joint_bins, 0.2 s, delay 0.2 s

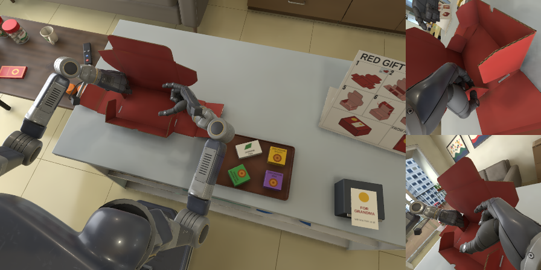R joints 46 23 -39 88 86 -70 4, 509 -98 164, -11 93 -34, 98 17 13, 58, tips 15 -3 124, 15 97 125, 6 44 75, -10 40 66, -22 39 60. L joints 26 40 -41 73 57 -76 -82, 573 111 38, 35 0 -94, -3 100 0, 0, tips 17 -36 105, 19 -51 106, 7 -45 62, -10 -43 56, -22 -42 51. Torso joints 588. Base. Camera 99 -379 952, 37 14 -92, 26 -96 -4

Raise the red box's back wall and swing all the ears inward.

138 101 133 132 134 129 111 143 128 129 128 128 126 128 127 128 128 128 128 128 129 128 128 128 128 128 128 128 128 128 0 128 128 128 128 128 128 128 128 128 128 128 128 128 128 128 128 128 128 128
